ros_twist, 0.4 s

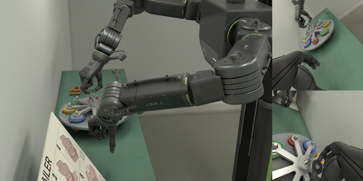R 542 -19 904, 0 0 -100, 81 59 0, 14, tips 14 20 91, 15 57 92, 5 37 55, -8 35 48, -18 35 44. L 507 282 877, 0 0 -100, -34 94 0, 62, tips 13 -2 105, 20 -77 106, 5 -77 105, -9 -34 55, -18 -33 50. Base. Camera 539 1175 1419, -12 -91 -39, -99 13 1

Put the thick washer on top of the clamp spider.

right_twist: {linear: {x: -0.007, y: 0.028, z: -0.002}, angular: {x: 0.00, y: 0.00, z: 0.00}}
right_gripper: {position: 0.000}
right_thumb: {thumb_x: 0.000, thumb_y: 0.000, thumb_z: 0.000}
right_index: {index_x: 0.000, index_y: 0.000, index_z: 0.000}
right_middle: {middle_x: 0.000, middle_y: 0.000, middle_z: 0.000}
right_ring: {ring_x: 0.000, ring_y: 0.000, ring_z: 0.000}
right_little: {little_x: 0.000, little_y: 0.000, little_z: 0.000}
left_twist: {linear: {x: 0.000, y: 0.000, z: 0.000}, angular: {x: 0.00, y: 0.00, z: 0.00}}
left_gripper: {position: 0.063}
left_thumb: {thumb_x: 0.000, thumb_y: 0.000, thumb_z: 0.000}
left_index: {index_x: 0.000, index_y: 0.000, index_z: 0.000}
left_middle: {middle_x: 0.000, middle_y: 0.000, middle_z: 0.000}
left_ring: {ring_x: 0.000, ring_y: 0.000, ring_z: 0.000}
left_little: {little_x: 0.000, little_y: 0.000, little_z: 0.000}
cmd_vel: {linear: {x: 0.000, y: 0.000}, angular: {z: 0.000}}
